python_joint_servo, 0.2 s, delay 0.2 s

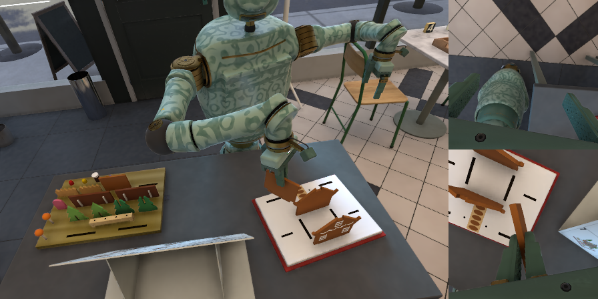R joints 95 37 -73 102 125 -121 77, 521 -159 213, 15 6 -99, 46 -89 1, 7. L joints 137 103 -112 132 146 -137 144, 298 433 200, 0 0 -100, 88 -48 0, 110. Torso joints 297. Base. Camera 869 -467 763, -67 28 -69, 45 89 -7
right.servo_j([1.651, 0.652, -1.274, 1.777, 2.178, -2.108, 1.340])
right.gripper.move(0.007)
left.servo_j([2.391, 1.792, -1.949, 2.304, 2.554, -2.383, 2.520])
left.gripper.move(0.110)
torso.move(0.297)
base.move(0.000, 0.000, 0.000)

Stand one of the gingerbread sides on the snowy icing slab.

right.servo_j([1.708, 0.340, -1.309, 1.460, 2.102, -2.094, 1.471])
left.servo_j([2.391, 1.794, -1.947, 2.304, 2.557, -2.385, 2.520])
